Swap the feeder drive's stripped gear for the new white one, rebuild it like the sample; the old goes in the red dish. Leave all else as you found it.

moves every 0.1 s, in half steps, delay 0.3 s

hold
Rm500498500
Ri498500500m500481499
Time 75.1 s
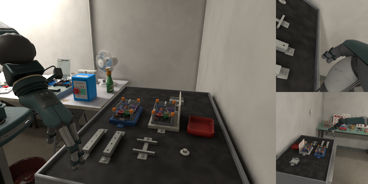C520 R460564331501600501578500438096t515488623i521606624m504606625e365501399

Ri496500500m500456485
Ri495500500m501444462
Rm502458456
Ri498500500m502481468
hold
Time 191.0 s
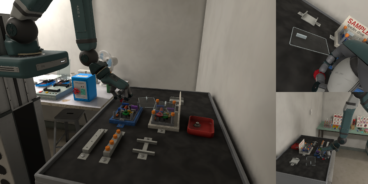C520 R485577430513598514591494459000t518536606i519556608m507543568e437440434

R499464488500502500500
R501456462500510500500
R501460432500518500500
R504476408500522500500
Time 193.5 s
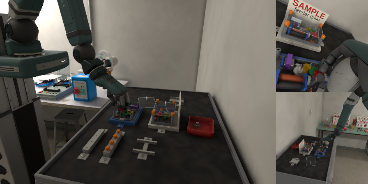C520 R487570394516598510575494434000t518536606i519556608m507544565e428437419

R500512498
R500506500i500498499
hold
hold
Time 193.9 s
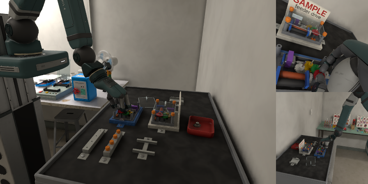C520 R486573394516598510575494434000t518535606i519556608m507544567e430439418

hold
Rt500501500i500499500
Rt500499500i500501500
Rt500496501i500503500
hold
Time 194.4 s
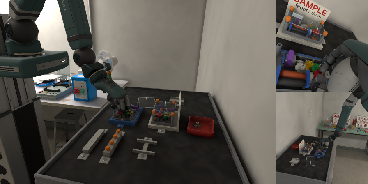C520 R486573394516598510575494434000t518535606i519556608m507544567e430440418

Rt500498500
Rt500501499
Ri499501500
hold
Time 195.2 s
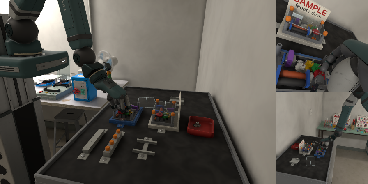C520 R486573394516598510575494434004t518533605i518558608m507544567e430440418

R502468504498498500500
R512464525496488502500i500502500m500500502
R527468548494478502500t500500501i500501500m500499504
R539480566492472503500m500499505
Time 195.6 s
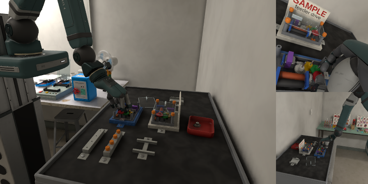C520 R487570394516598509576494435004t518533605i518559608m507544567e428437419

R543492575492470503500m499500504
R544498579492470503500m499500503
R545500579492470503500
R546500581492470503500
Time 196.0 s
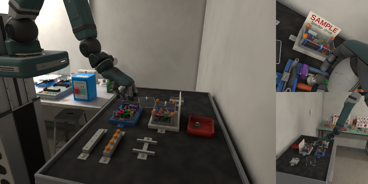C520 R494565406513599506587492451004t518533606i518561608m507543572e428435426

R544502581492470503500
R544502581492470501500
R544504581492470501500
R539520574492474501500
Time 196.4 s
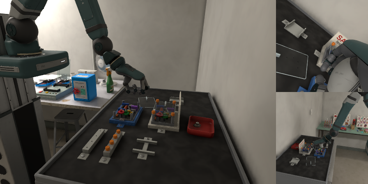C520 R502565421510599503595492470004t518533606i518561608m506543574e431436432

R532536562492478499500
R521542541494484498500
R507538522496490500500
R501524508
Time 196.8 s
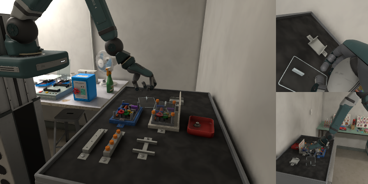C520 R510568436509600498599491491004t518533606i518561608m506543574e436439439

hold
R500502502
hold
hold
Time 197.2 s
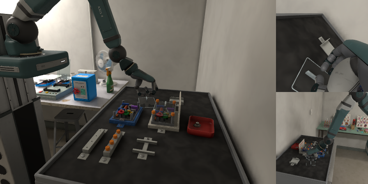C520 R512575440509600496600491498004t518533606i518561608m506543574e442445441

R500508500
R500520500
R500524500
R500520500
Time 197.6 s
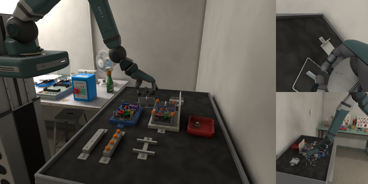C520 R512575440509600496600491498004t518533606i518561608m506543574e443445441

R500512500
hold
hold
Rt500503500i500497500
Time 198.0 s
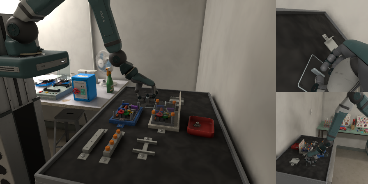C520 R512580440509600496600491498004t518533606i518561608m506543574e445448441

Rt500505500i500495500
hold
Ri501495500
Ri501495500
Rt500501500i501495500
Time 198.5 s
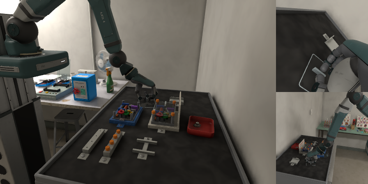C520 R512580440509600496600491498000t518537606i518557608m506543574e446449441

Rt500498499i500499499
Rt501504496i501495496m500500499
Rt502510493i502491493m501500497
Rt501513493i502489493
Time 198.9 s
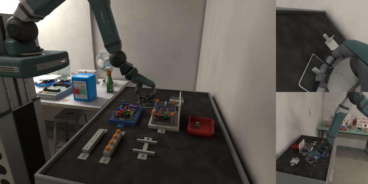C520 R512580440509600496600491497000t518537607i519553609m506543574e446449441

Rm500500497
R500496500t501513493i502488493m500500497
R500492500i503487492m500500497
R498490500t502513493m500500497
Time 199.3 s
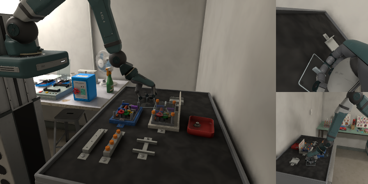C520 R512580440509600496600491497000t518538605i519553607m507543571e446449441

R498490500
R500486498m500500497
R502480498
R500484500
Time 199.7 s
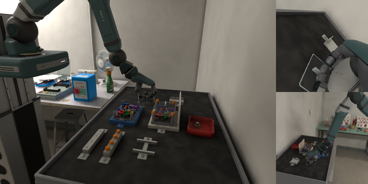C520 R512578440509600497600491497000t517538606i519553608m507544567e444447441

Rm500501498
hold
hold
R500482498
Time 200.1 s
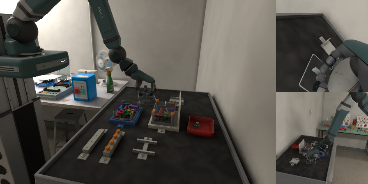C520 R512575440509600496600491497000t517538606i519553608m507544565e443445441

R498464494500502498500
R487452479500506498500
R477452459500510500500
R466466438500514500500
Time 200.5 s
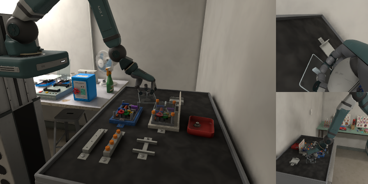C520 R512573440509600496600491497000t517538606i519553608m507545564e442444441

R457486423500518500500
R452496415500520500500
R452500413500522500500
R456502419498520498500
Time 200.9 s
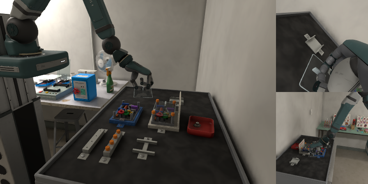C520 R505564428510599496599490487000t517538606i519553608m507545564e433436436

R461508428498518498500
R470514446498512500500
R482516465498508502500
R491510483500504500500
